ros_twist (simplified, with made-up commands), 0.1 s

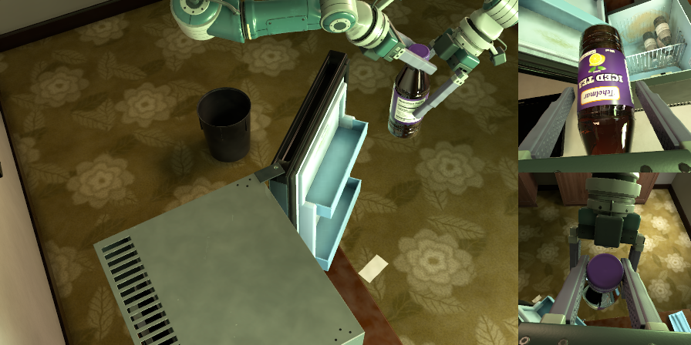R 301 13 722, 13 73 -67, 99 -17 0, 40. L 298 3 631, -13 -63 -77, 98 -20 0, 80. Camera 975 -575 1507, -58 22 -79, 42 91 -6

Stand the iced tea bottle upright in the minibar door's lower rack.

right_twist: {linear: {x: 0.000, y: 0.000, z: 0.000}, angular: {x: 0.00, y: 0.00, z: 0.00}}
right_gripper: {position: 0.030}
left_twist: {linear: {x: -0.001, y: -0.004, z: -0.001}, angular: {x: 0.00, y: 0.00, z: 0.00}}
left_gripper: {position: 0.040}
